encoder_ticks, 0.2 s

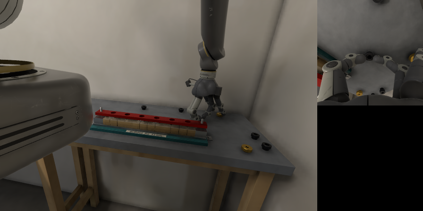R joints 35 47 21 98 -38 44 17, 608 -183 18, 3 -1 -100, 89 -46 3, 18, tips 0 -23 158, 30 123 158, 0 18 160, -30 120 161. Torso joints 816. Base. Camera 15 -262 268, 85 41 -33, 45 -89 5
2441,2586,2291,3166,1620,2544,2246,18,0,-23,158,30,123,158,0,18,160,-30,120,161,816,0,0,2048

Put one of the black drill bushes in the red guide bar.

2441,2587,2292,3165,1620,2545,2245,3,0,-19,156,30,116,164,0,10,156,-30,112,167,816,0,0,2048
